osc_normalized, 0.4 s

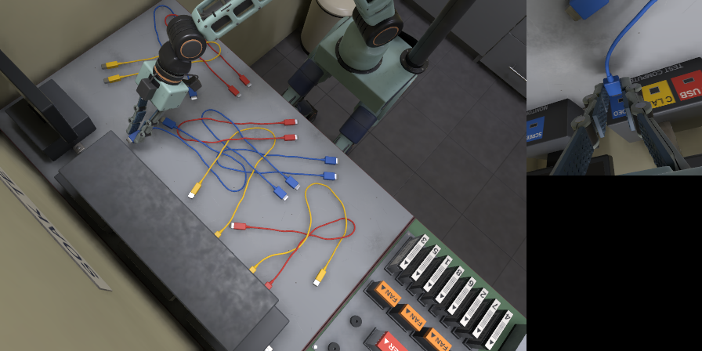R 696 -201 879, 58 -6 -81, 9 100 0, 19. Base. Camera 851 229 1786, -31 -15 -94, -69 71 12

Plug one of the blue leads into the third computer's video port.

[0.073, -0.015, -0.016, -0.003, -0.006, 0.126, 1.00, 0.000, 0.000, 0.000]
